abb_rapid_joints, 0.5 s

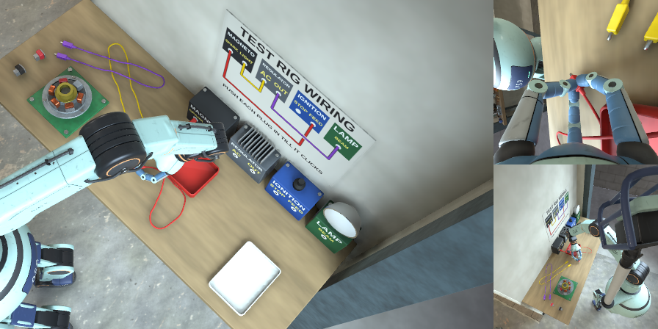R joints -26 52 83 14 81 17, 326 251 24, -71 -3 -71, 71 3 -71, 3, tips 0 -6 140, 11 2 143, -11 3 142. Torso joints 287. Base. Camera 361 -276 1476, 16 34 -92, 99 -4 16
MoveAbsJ [-25.9,52.1,82.6,14.1,81.2,16.7], vmax, fine, tool0;
g_MoveTo 3.2;
Set_thumb [0.0,-5.5,139.9];
Set_index [11.3,2.4,142.9];
Set_middle [-11.4,3.0,142.2];
Set_torso [287.0];
Set_base [0.0,0.0,0.0];

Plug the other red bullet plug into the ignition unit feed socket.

MoveAbsJ [-20.2,39.3,92.5,21.1,77.4,20.1], vmax, fine, tool0;
g_MoveTo 16.5;
Set_thumb [0.0,7.2,131.7];
Set_index [-20.7,-9.6,116.9];
Set_middle [18.1,-8.6,119.2];
Set_base [0.2,0.1,0.0];
